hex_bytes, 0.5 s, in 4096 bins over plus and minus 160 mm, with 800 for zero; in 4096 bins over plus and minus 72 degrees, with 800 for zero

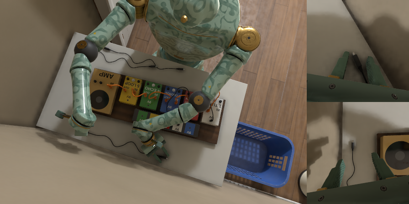R -308 965 73, -31 95 0, 5 1 100, 58. L 50 1128 -79, 51 58 -63, -77 -2 -64, 38. Base. Camera 1944, 0 98 17, 100 0 0

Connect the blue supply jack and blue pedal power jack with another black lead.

800800800800800800787800806800800800800FFF800800800
